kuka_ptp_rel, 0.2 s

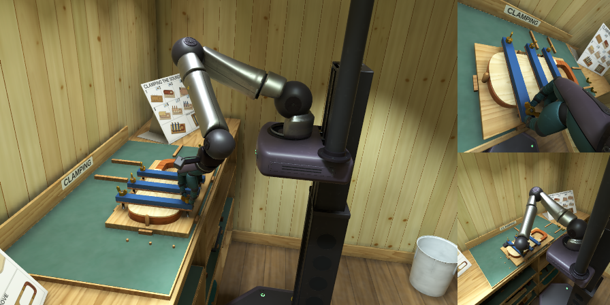R joints 1 71 67 125 -99 96 165, 341 197 101, 1 1 -100, 74 -68 0, 9, tips 15 30 124, 15 64 125, 7 45 63, -10 43 56, -22 42 51. Torso joints 832. Base. Camera 125 1067 647, 11 -91 -41, -99 -14 5

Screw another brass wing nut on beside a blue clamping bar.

PTP_REL {A1 0.14, A2 -1.63, A3 0.76, A4 5.37, A5 -1.49, A6 -0.67, A7 -0.64}
GRIP(30.3)
SET_thumb({thumb_x -0.4, thumb_y -9.8, thumb_z 0.0})
SET_index({index_x -0.1, index_y 11.6, index_z 0.0})
SET_middle({middle_x 0.1, middle_y -0.2, middle_z 4.7})
SET_ring({ring_x 0.0, ring_y -0.1, ring_z 2.1})
SET_little({little_x 0.1, little_y -2.1, little_z 3.8})
